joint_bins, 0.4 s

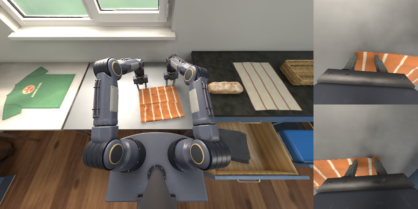R joints -5 82 3 36 -24 81 6, 617 -118 372, -24 -4 -97, 17 -99 0, 50. L joints -5 72 -2 56 -16 68 24, 575 123 372, -24 -4 -97, 17 -99 0, 52. Torso joints 554. Base. Head 0 62. Camera 39 0 1102, 47 0 -88, 0 -100 0

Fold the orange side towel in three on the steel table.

128 130 128 126 128 128 128 116 128 130 128 127 128 128 128 113 128 128 128 128 128 128
